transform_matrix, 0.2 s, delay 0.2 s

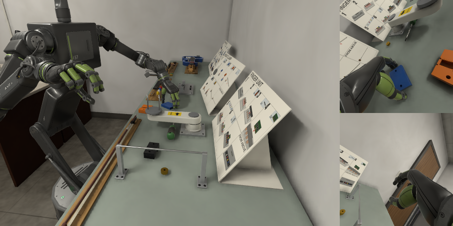R 544 -429 279, 76 -9 -64, 63 -10 77, 36, tips 15 21 124, 24 72 125, 6 73 125, -10 40 66, -21 39 60. L 513 178 17, 0 0 -100, -92 39 0, 86, tips 15 3 124, 24 -97 125, 6 -98 125, -10 -40 66, -22 -39 59. Base. Camera 932 -840 470, -34 84 -42, 92 38 1
right matrix: 0.137 0.633 0.762 0.544 0.990 -0.102 -0.093 -0.429 0.019 0.768 -0.640 0.279; gripper: 0.036; thumb: 0.015 0.021 0.124; index: 0.024 0.072 0.125; middle: 0.006 0.073 0.125; ring: -0.010 0.040 0.066; little: -0.021 0.039 0.060
left matrix: -0.394 -0.919 -0.005 0.513 -0.919 0.394 -0.004 0.178 0.005 0.003 -1.000 0.017; gripper: 0.086; thumb: 0.015 0.003 0.124; index: 0.024 -0.097 0.125; middle: 0.006 -0.098 0.125; ring: -0.010 -0.040 0.066; little: -0.022 -0.039 0.059
base: 0.000 0.000 0.000

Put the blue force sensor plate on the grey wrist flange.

right thumb: 0.015 0.022 0.125; index: 0.024 0.073 0.125; ring: -0.010 0.041 0.066
left matrix: -0.394 -0.919 -0.006 0.514 -0.919 0.394 -0.004 0.177 0.006 0.004 -1.000 0.016; gripper: 0.070; thumb: 0.015 -0.003 0.124; index: 0.024 -0.086 0.125; middle: 0.006 -0.087 0.125; ring: -0.010 -0.040 0.065; little: -0.021 -0.039 0.059
